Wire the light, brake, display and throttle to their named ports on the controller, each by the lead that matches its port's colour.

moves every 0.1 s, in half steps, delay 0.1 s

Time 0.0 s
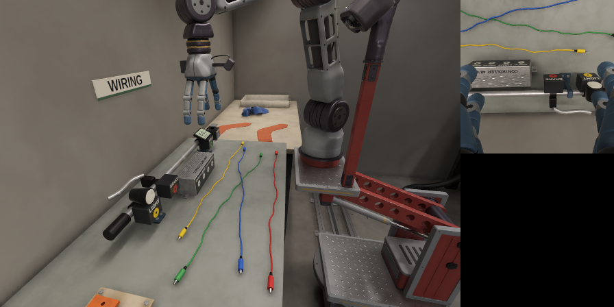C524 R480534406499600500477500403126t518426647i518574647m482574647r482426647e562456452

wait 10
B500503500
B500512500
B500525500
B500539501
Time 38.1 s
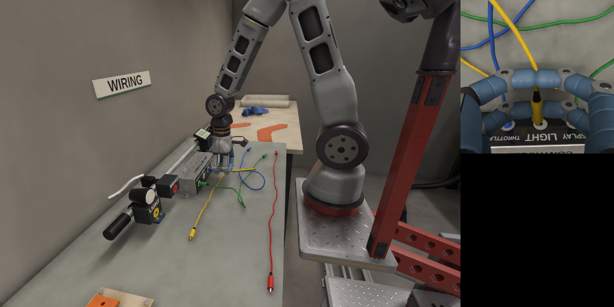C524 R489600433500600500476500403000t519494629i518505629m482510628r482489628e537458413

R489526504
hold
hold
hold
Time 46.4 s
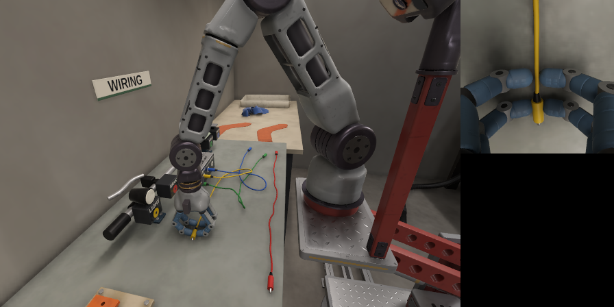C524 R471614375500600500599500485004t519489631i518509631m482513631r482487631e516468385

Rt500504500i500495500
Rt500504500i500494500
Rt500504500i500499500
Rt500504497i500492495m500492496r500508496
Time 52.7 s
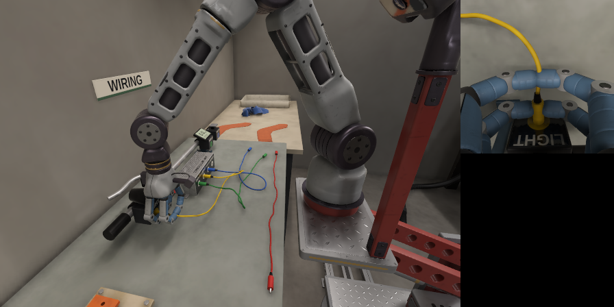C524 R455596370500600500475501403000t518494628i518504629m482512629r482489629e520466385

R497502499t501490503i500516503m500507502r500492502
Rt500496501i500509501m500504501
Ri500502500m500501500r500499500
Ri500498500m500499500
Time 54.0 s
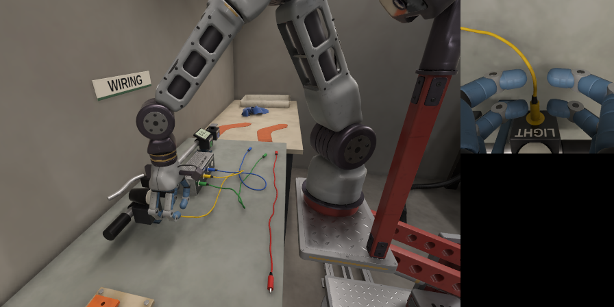C524 R461590367500600500482500402019t518483631i518518631m482518630r482482630e528462385

R574494462500446500500
R572500462499442498500
R570500463499442498500
R564502465499444498500
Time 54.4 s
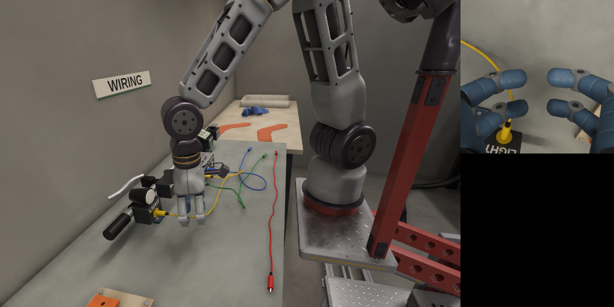C524 R476588360500600501517501402019t518483631i518518631m482518630r482482630e538458383

R562502465500444500500
R562504465498444501500
R564502465497442499500
R564504465499442498500
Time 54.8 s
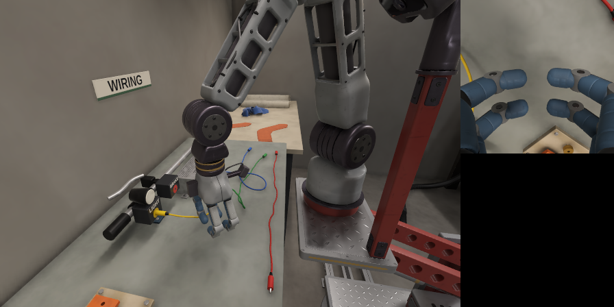C524 R489589352499600501554501416019t518483631i518518631m482518630r482482630e545455382

R564504463499444498500
R566504462500444500500
R568502462499446498500
R566502462499450498500
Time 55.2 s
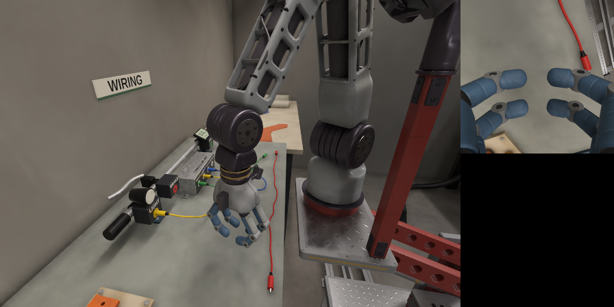C524 R502589345500600501582501443019t518483631i518518631m482518630r482482630e551454380

R561502466499458498500
R552502471498466501500
R541502478498476501500
R524502488499486498500
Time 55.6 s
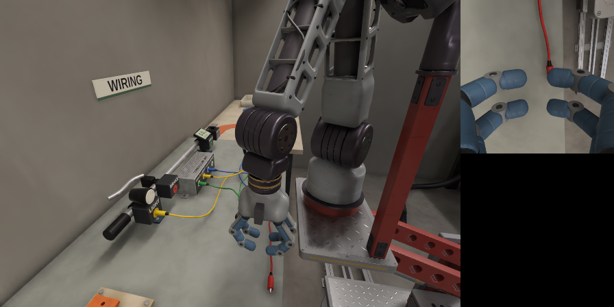C524 R514590338500600501596501471019t518483631i518518631m482518630r482482630e557453379

R509500495
hold
hold
hold
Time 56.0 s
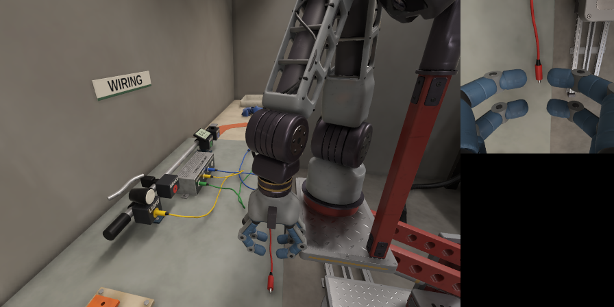C524 R517590336500600500597500477019t518483631i518518631m482518630r482482630e558453379

R501518502t500498500i500501500m500501500r500499500
R501538504
R504556505500498500500
R504562505499496503500i500501500m500501500
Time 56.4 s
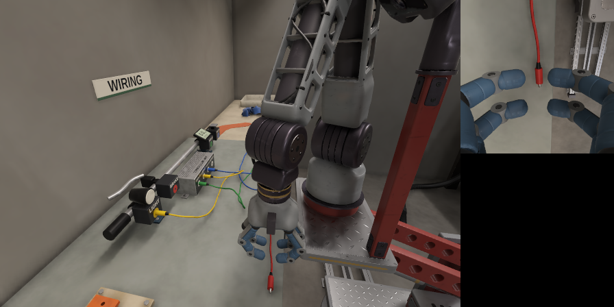C524 R517595337501600500597500477021t518481631i518518631m482518630r482481631e555454377

R503566503
R501564504
R501556502
R501546502
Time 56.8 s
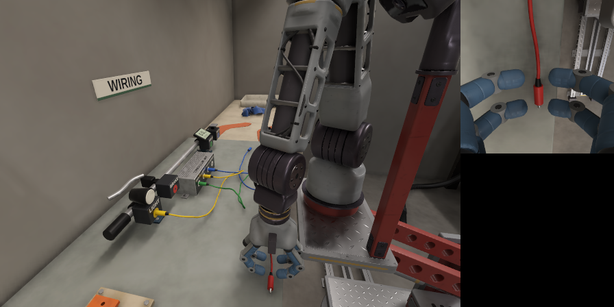C524 R518608337500600500598500479022t518481631i518519631m482519630r482481631e547458367

R500532500500498500500
R500522500
hold
hold
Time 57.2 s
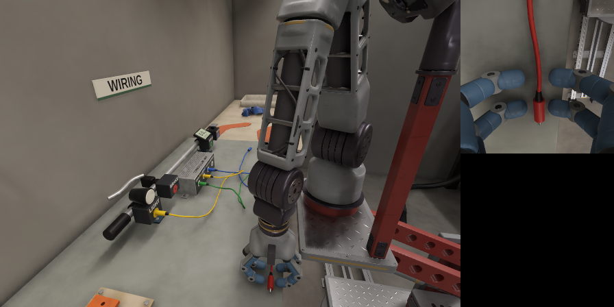C524 R518614337500600500598500480022t518481630i518519630m482519630r482481630e541462361

hold
Rt500504500i500497500m500497500r500503500
Rt500505500i500495500m500495500r500504500
Rr500504500
Rt500503501i500496501m500496501r500504501
Rt500502501i500496501m500496501r500504501
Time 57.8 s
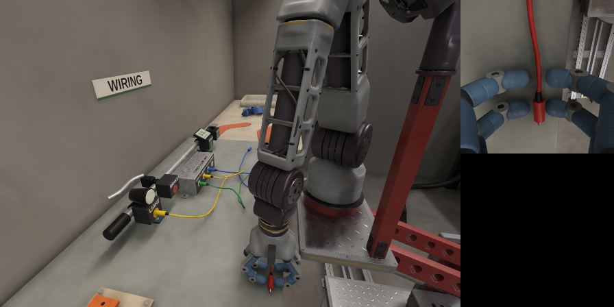C524 R518614337500600500598500480014t518485630i518515630m482515630r482484630e541462361

Rt500503500i500495500m500496500r500504500
Rt500503500i500495500m500500499r500501500
Rt500504500i500495500m500501500r500499500
Rt500504500i500495500
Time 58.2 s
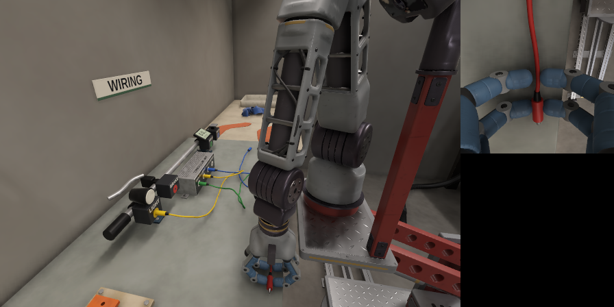C524 R518614337500600500598500480005t518489630i518510630m482513631r482487631e541462361

Rt500504500i500495500
Rt500504500i500495500
Rt500504500i500497500
Rt500508494i500486491m500486492r500514492
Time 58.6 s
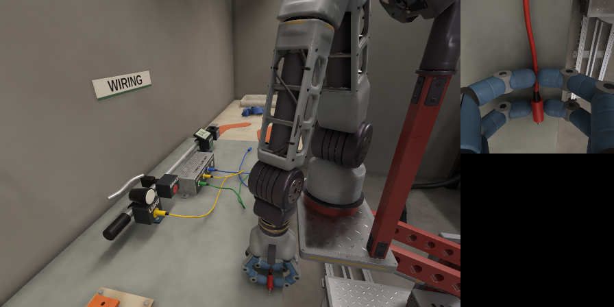C524 R518614337500600500598500480000t518492631i518508631m482514631r482486631e541462361

Rt500517486i500474478m500474481r500526481
Rt500523479i500466467m500468471r500533471
Rt500522481i500467469m500469473r500532473
R500496500i500468470m500469475r500531475
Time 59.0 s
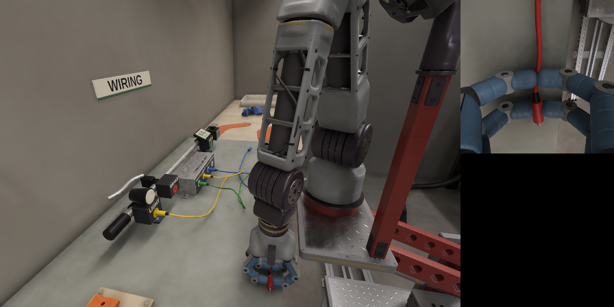C524 R518614337500600500598500480000t518494629i518506629m482510628r482489628e541462361

R500484500
R500466500498506501500t501521482
R500448500498516501500
R499436503500528500500
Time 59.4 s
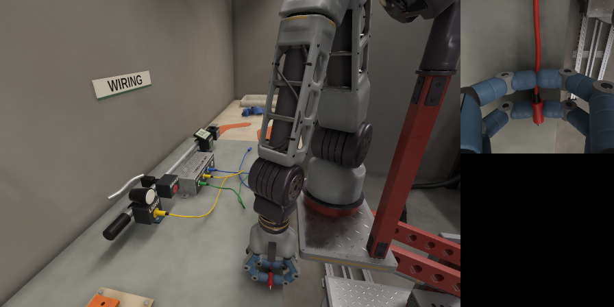C524 R518611337500600499598500478000t518494629i518506629m482510628r482489628e543460364

R495428506502542499500i500468470
R492430513502552499500m500469474
R484434522500558500500t500522481
R475446533500558500500i500467469
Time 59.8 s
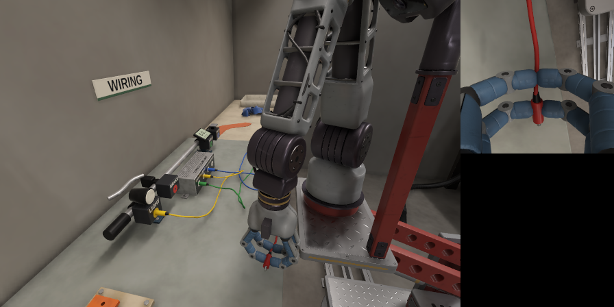C524 R517597339499600500589501454000t518494630i518506630m482510628r482489628e553454375

R469460541500558500500
R465476547500560500500
R463486549500560500500
R462492552502560499500
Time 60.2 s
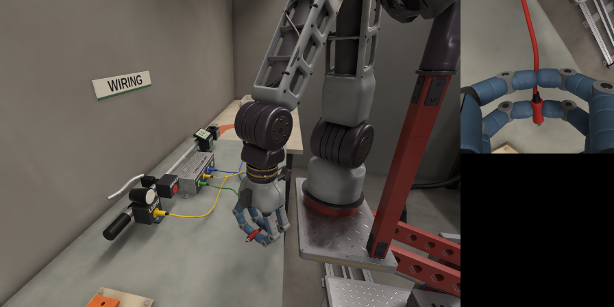C524 R511588347499600499563500422000t518494629i518506630m482510628r482489628e559452384

R460496553502558499500
R459500555500558500500
R459502555500558500500
R458500559500560500500
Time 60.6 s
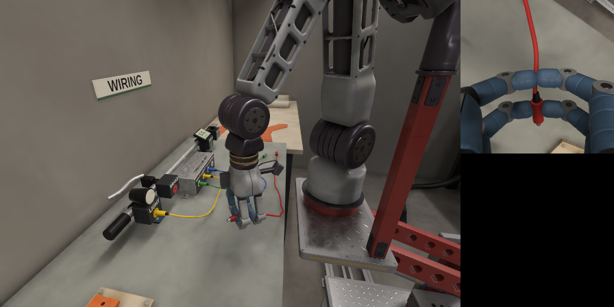C524 R503587357500600499526499403000t518494629i518506630m482510628r482489628e557452387

R453500563502560499500
R446500574502552499500
R435502586502538499500
R426502599500522500500
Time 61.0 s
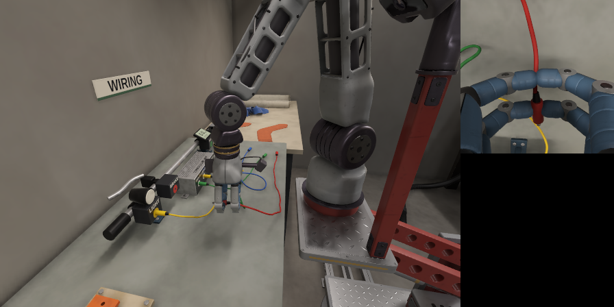C524 R494587370500600499486499401000t517494629i518506630m482510628r482489628e552453390

R419508601
R420518591
R426532572
R439538547
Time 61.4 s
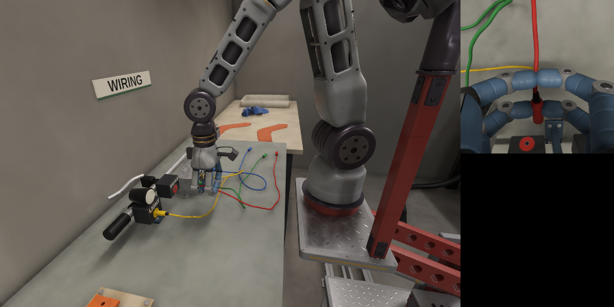C524 R479589390501600499476499403000t517494629i518506630m482510628r482489628e541455395

R455536525
R473526508
R489514504
R498504501501500502500
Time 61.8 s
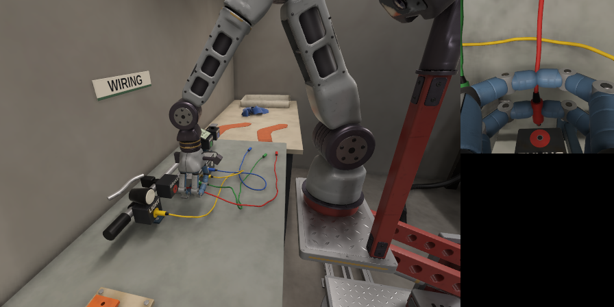C524 R469596397501600499477499403000t517494629i518506630m482510628r482489628e529460397

R500500500
hold
hold
R494498500
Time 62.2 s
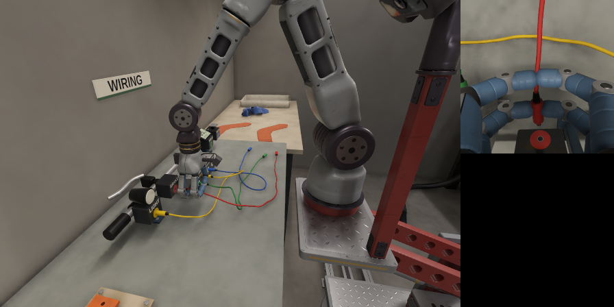C524 R469597397500600499477499403000t517494629i518506630m482510628r482489628e529460397

R487498500500502500500
R482498502
R482500502502502499500
R480500504502502499500
